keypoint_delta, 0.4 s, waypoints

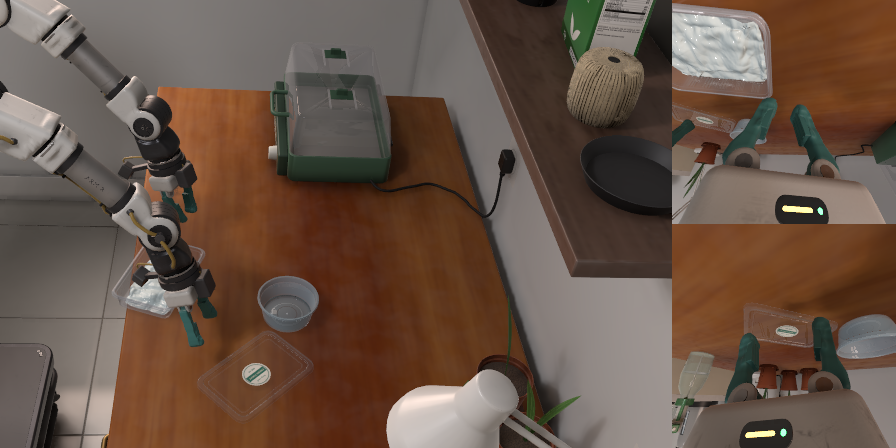R -121 1067 965, 36 91 -19, 18 13 97, 60. L -183 1045 1226, 31 94 -14, 45 -1 89, 17. Camera 1141, 6 65 76, 100 -9 0

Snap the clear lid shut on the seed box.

R531504495472504496517493481 L499498495492502500515497509
